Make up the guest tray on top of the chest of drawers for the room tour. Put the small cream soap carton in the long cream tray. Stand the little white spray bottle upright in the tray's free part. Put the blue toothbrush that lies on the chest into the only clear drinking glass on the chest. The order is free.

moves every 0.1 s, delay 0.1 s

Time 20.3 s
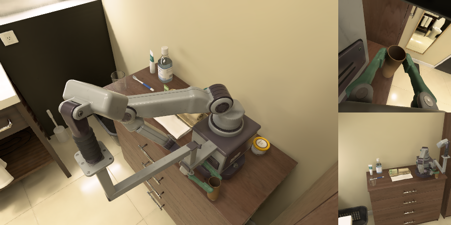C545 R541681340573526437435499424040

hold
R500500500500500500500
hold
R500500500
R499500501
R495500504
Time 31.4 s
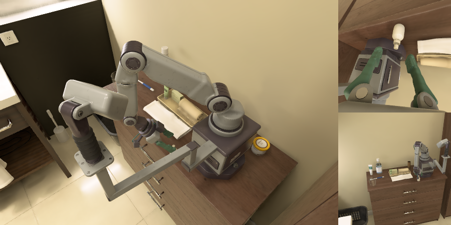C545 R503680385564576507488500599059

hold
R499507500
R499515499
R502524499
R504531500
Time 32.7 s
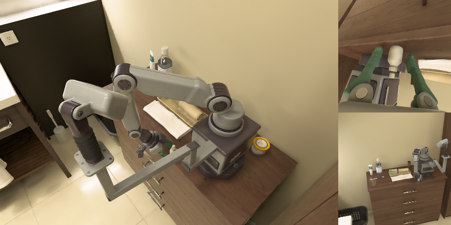C545 R505699385564577507489500599059

hold
hold
hold
R499497500
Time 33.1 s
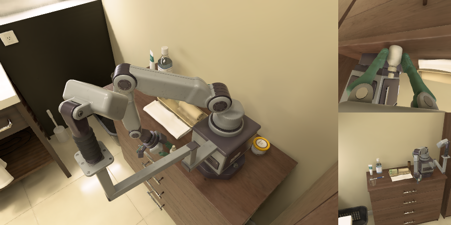C545 R505699385564577507489500599031

R498492500500500500496
R497485500
R497480500
R497483500
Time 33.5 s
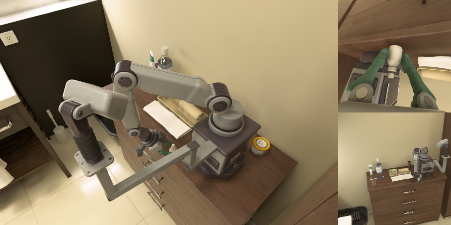C545 R504695385564577507489500599031

R498489500
hold
R500499500
hold
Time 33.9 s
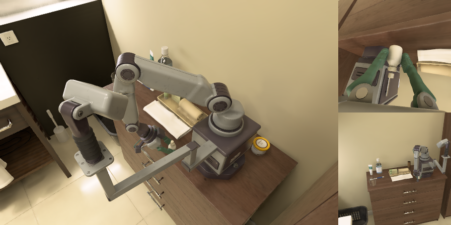C545 R503690385564577507489500599031

hold
R500498508500497500500
R499496519500494500500
R497494536500489500500
R496492550500484499500
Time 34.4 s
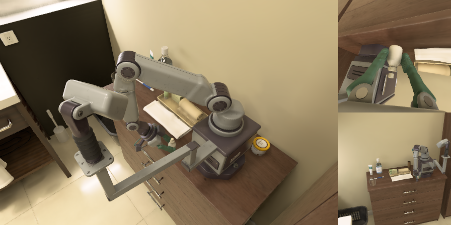C545 R503689389563577509485500599031

R497491557501482499500
R497491558502482500500
R496491557502482500500
R496491557501482500500
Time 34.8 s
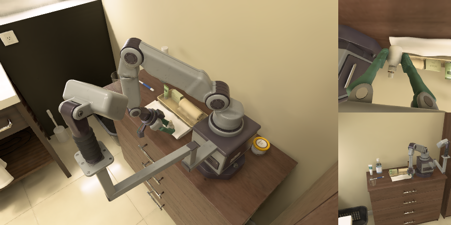C545 R502686413560577524461501592031

R497492557501482500500
R498493558501482500500
R499497558501482500500
R501501557502482500500
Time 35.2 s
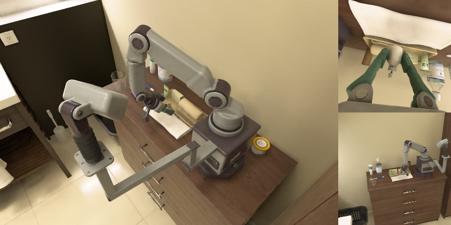C545 R500683438551577539439501579031

R506509552502485500500
R509517543501490501500
R508524530501494501500
R504527517
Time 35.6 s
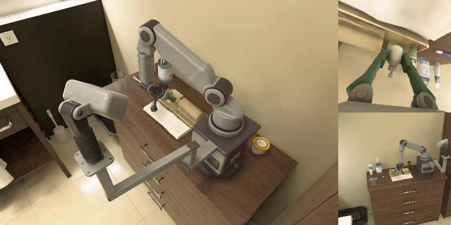C545 R503686460542577549424501565031

R501524508
R500517503500499501500
R500510501
R500505501500500500515
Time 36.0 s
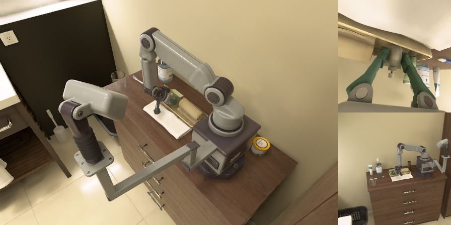C545 R504697465540576551422500562031

R500502500
hold
hold
hold
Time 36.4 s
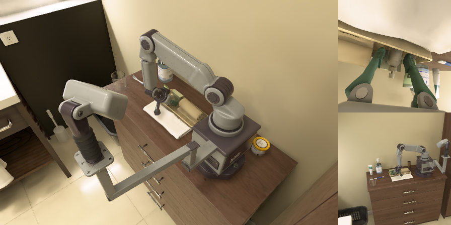C545 R504698465540576551422500562046

hold
R499496500
R498490499500501501500
R495483496499504503500
R491479493499507506500
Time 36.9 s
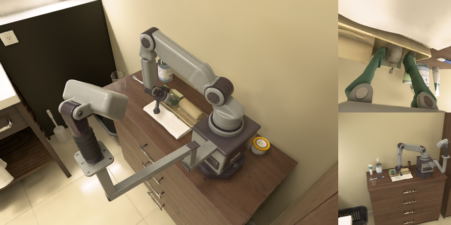C545 R503694464540578549424498564046

R488483491499511509500
R486491491499513511500
R484496492499514512500
R483498493499515513500
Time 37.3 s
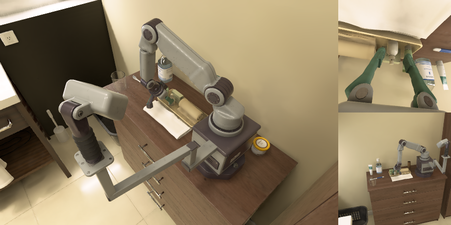C545 R497688460535584541438488578046

R482499495499514513500
R482499498499514513497
R483499501500515512500
R484499505501515512496
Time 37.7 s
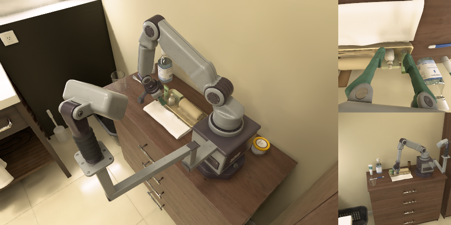C545 R489688459527590533460479589043

R487500510501515512500
R490501516501516511500
R490503521501517510500
R490505524501517509497
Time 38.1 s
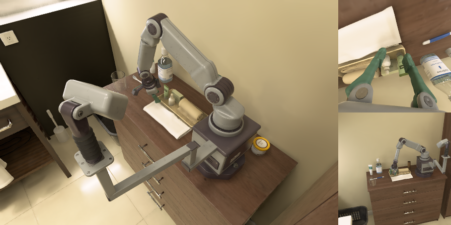C545 R484688464520593530484473595042

R489506526500516510500
R488506528500516511500
R486506529500515511500
R485506530500515511497
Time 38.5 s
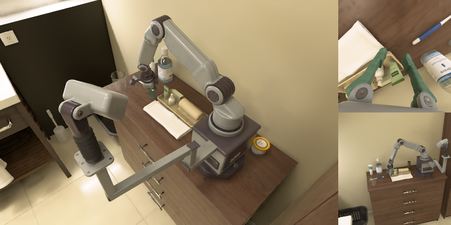C545 R478691478511596525516473595039

R484505530499515512500
R483504531499514513500
R483503532500514513500
R483502532500514513500
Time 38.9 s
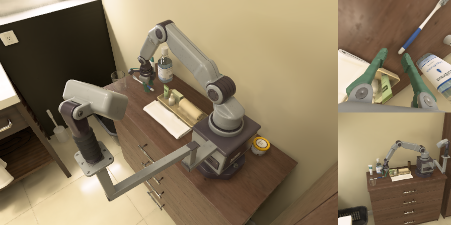C545 R472693490500597523538479590036

R483501531499514513500
R484500531498514513500
R485500529498513513500
R488500525498512512500
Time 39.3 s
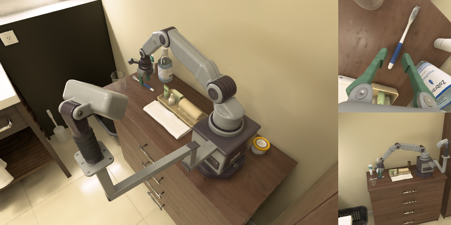C545 R464694504486597521560491579036

R492500517498509508500
R495500510499506505500
hold
R500500502500501501500
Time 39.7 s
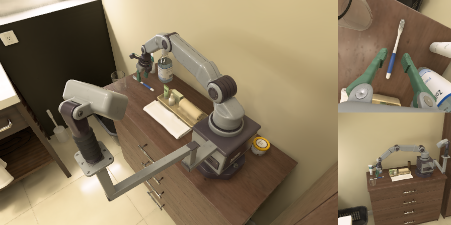C545 R461694510479595521570500571036

hold
R500500500
hold
R500506500
R500513501
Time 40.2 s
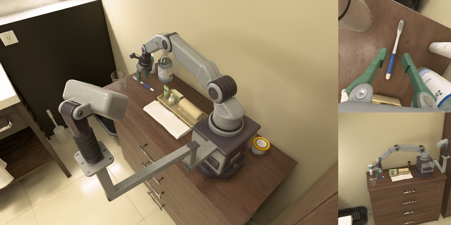C545 R461695510478595521570500571036

R500520501
R500524501
R500518501
R500509500
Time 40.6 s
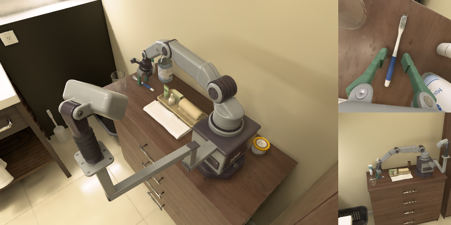C545 R461703511479595521570500571036

R500503500
hold
hold
hold
R500502500500500500490
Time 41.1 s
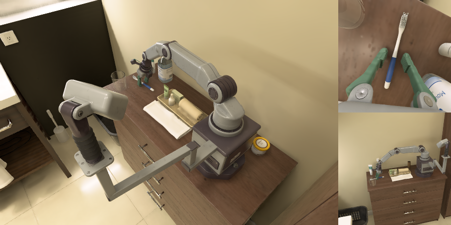C545 R461703511479595521570500571036

R500502500500500500490
R499502499500500500478
hold
hold
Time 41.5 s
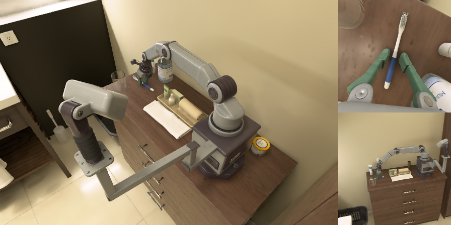C545 R461704511479595521570500571019

hold
hold
R501497500
R501493500
R500485500
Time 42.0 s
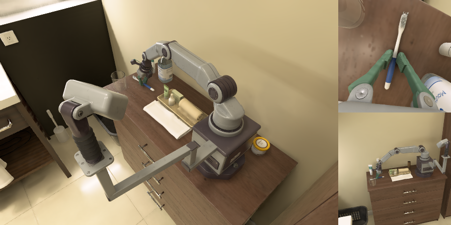C545 R461703511479595521570500571011

R501481499
R501483499
R501490499
R500495500
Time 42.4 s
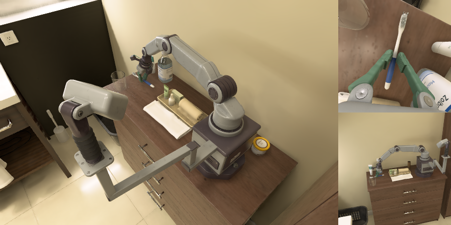C545 R462696510479595522570499571011

hold
hold
hold
R494494500502501503500
R487486499505501505500
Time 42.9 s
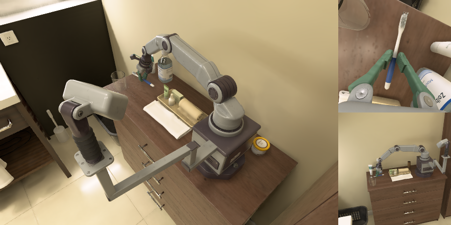C545 R461695510478595522570500571011

R478476498510501508500
R472468496513502511500
R471464495514502512500
R471464495514502513500
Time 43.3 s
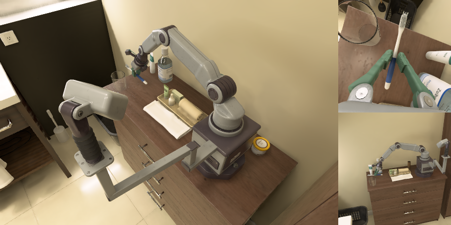C545 R451684509466587537572499569011

R473466495515502513500
R475467495515501513500
R477469496514500513500
R479472498514500513500
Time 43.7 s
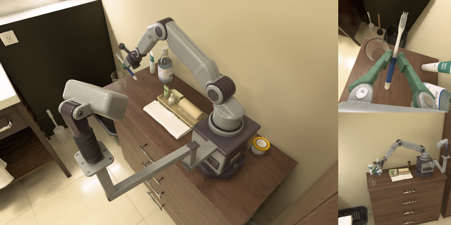C545 R439667507450565557574498567011

R479477502514500513500
R480481506514500513500
R480484507514501513500
R481487507514501514500
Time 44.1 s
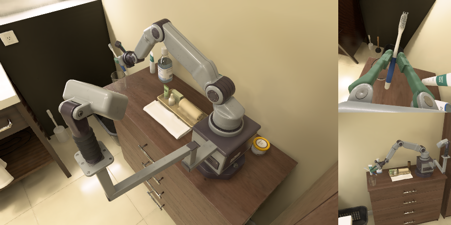C545 R431659508441544567575499567011

R484494504514501514500
R487503501513501513500
R493519498510501510500
R499534496507501506500
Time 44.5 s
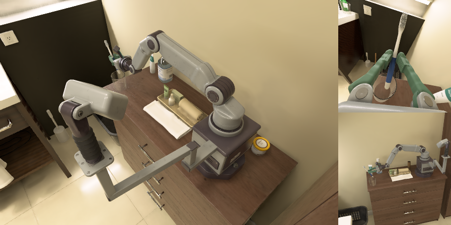C545 R424660509436516575576501565011

R502538494504500503500
R503535494
R503525496500500501500
R502517497
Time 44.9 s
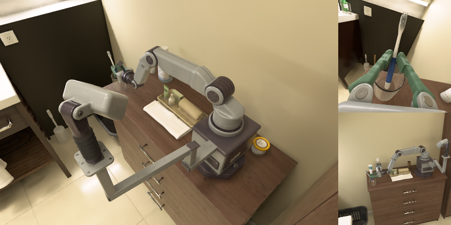C545 R425675507435511575576501565011

R502511498
R501506499
R500502500
hold
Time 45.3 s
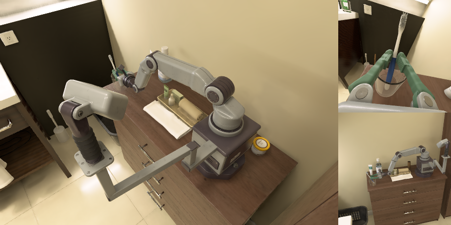C545 R425678506435511575576501565011

hold
hold
R500500500500500500510
hold
hold
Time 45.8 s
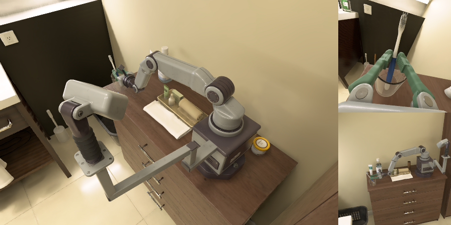C545 R425678506435511575576501565015

hold
R501497499
R503492498
R504484496500500500505
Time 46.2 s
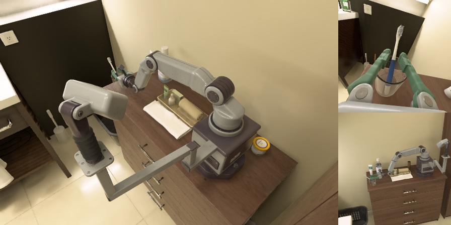C545 R426677506435511575576501565021

R506475494
R508465491500500500523
R510457488
R509458489500500500524
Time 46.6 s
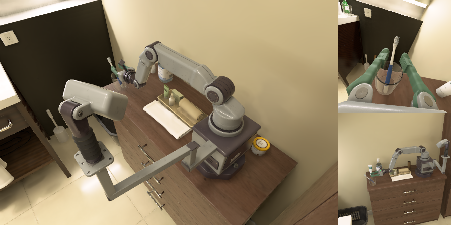C545 R429664503435511575576501565045

R507467492
R505480495
R502492498
hold
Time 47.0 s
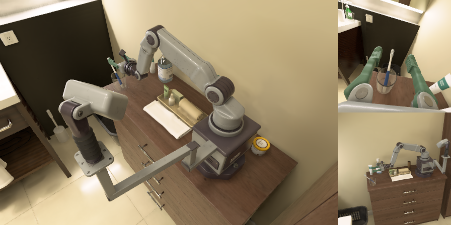C545 R432652499435512575576501565060

R500499500
hold
R500500500
hold
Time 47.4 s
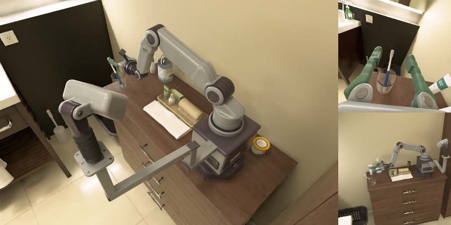C545 R432652499435511575576501565060

hold
hold
hold
hold
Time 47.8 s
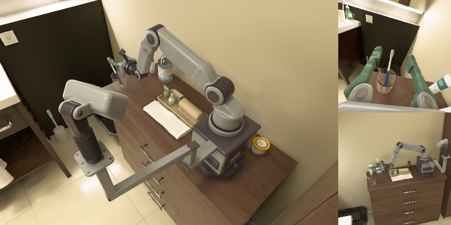C545 R432652499435511575576501565060

done
